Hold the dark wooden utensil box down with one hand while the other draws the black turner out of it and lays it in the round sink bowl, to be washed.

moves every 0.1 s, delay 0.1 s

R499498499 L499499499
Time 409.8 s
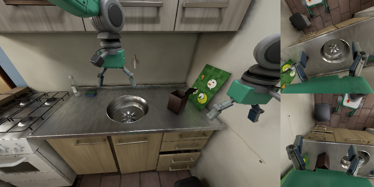C531 R577565304500600500400500507116e631485244 L478548332500600500400500507116e430466266

B501502495
B502507482
B505514465
B508521449
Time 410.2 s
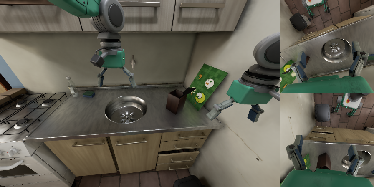C531 R577565304500600500400500507116e631485246 L477548332499600500400500507116e429466265

B510526437
B510529431
B510528431
B510525436
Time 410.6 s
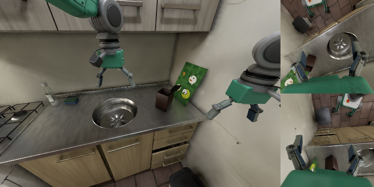C531 R576565304500600500400500507116e631485247 L477548332500600500400500506116e429466264

B509520446
B506514462
B503507480
hold
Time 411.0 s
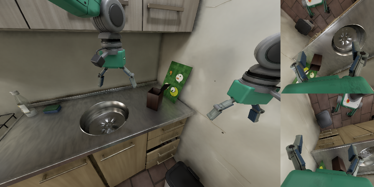C532 R578565304500600500400500507116e633485244 L478548332500600500400500507116e432466265

hold
hold
hold
hold
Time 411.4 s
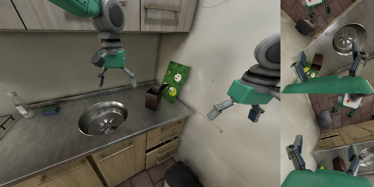C531 R578565304500600500400500507116e632485244 L478548332500600500400500507116e430466266

hold
R495504509503497501500 L504501505503504500460
R492510520506494503500 L511503512507508499460
R489517532508490504500 L520506520510512499460
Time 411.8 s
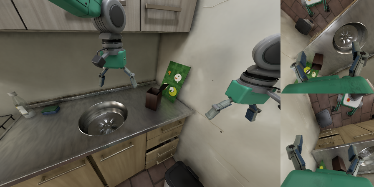C531 R577566307499600502400499504116e632486245 L479548333500600502400499510116e431466267

R488520540510488505500 L524508525512514499500
R487522542511487505500e499517529 L527509526513516499500
R486522542512487506500e500520528 L526509526513516499460
R486522542512488506500e500521527 L526507526514516498478
